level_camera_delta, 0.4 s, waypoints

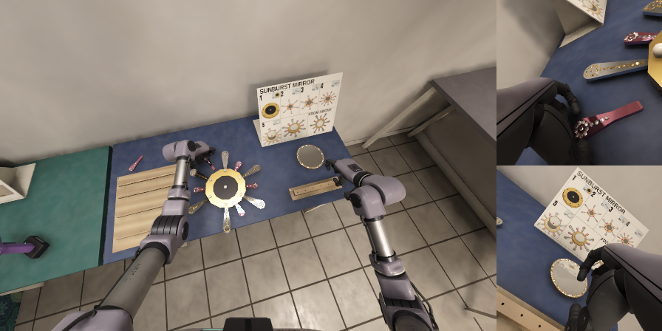R 350 652 251, -4 99 13, -25 -13 96, 20, tips 16 22 108, 23 71 109, 5 43 74, -11 40 66, -27 38 60. L -225 797 401, 0 100 1, -66 0 -75, 23, tips 16 -20 108, 23 -73 109, 5 -43 74, -11 -40 66, -27 -38 59. Base. Head 0 66. Camera 786, 0 91 41, 100 0 0

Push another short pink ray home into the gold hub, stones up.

R500500500500500500499t500500501i501501501m500500500r500501499l500500500 L500501499499500500491t500494500i500508500m500500500r500499499l500500500 B500500500
